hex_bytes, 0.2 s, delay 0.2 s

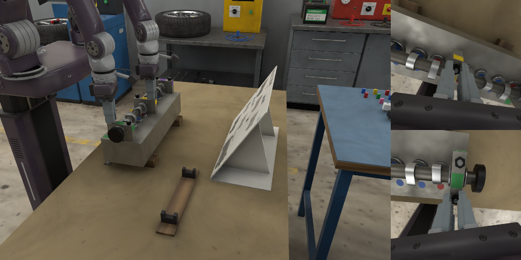R -264 434 850, 0 100 0, 4 0 -100, 12. L -159 435 1030, 0 100 0, -7 0 -100, 12. Base. Camera 627, 0 49 87, 100 0 0

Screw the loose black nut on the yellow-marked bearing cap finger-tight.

8047FA801800800800C3B8037FB801800800800C3B800800800
